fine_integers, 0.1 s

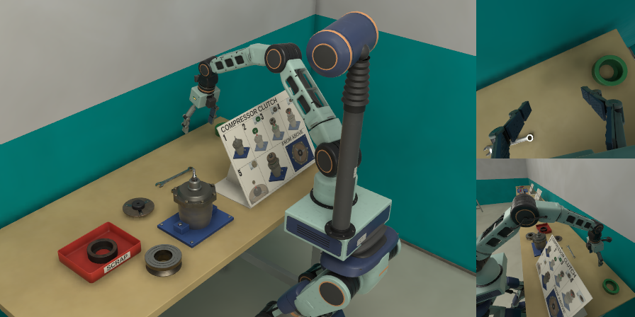R 714 -98 109, 28 -3 -96, -15 -99 -1, 112. Base. Camera -790 1428 1259, 55 -65 -52, -76 -65 1
71356,-9761,10880,30868,-2392,4520,11159,0,0,0

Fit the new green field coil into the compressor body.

71586,-15225,10671,30635,-3294,4492,11159,-11,-22,2
